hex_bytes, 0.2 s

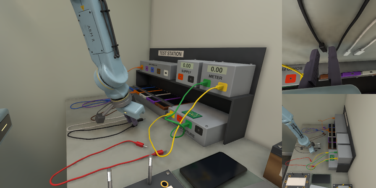R -35 249 498, 27 91 31, -74 -1 67, 18. Base. Camera 275, 1 28 96, 100 -2 0

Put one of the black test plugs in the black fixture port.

8037F186B7F48027EFFFF800800800
